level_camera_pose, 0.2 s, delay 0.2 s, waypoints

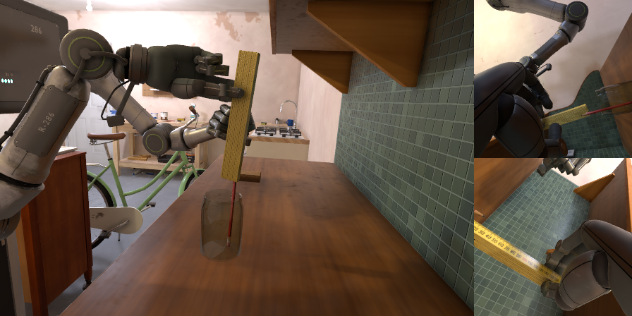R 2 -11 512, 95 13 -29, 30 -2 95, 11, tips 18 40 147, 28 69 149, 7 69 149, -12 51 66, -26 50 60. L -1 103 711, 36 18 -91, 88 25 40, 14, tips 21 -33 128, 20 -78 130, 8 -52 88, -11 -48 78, -25 -47 71. Camera 310, 1 21 98, 100 -5 0
R500497378595513471530498595011t500500500i500500500m500500500r500500500l500500500 L500526428536518409588525540014t500500500i500500500m500500500r500500500l500500500

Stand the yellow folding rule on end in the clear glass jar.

R498496381596511476524502597000t503526490i497485494m499486494r501500501l501499501 L500526428537518409588526541014
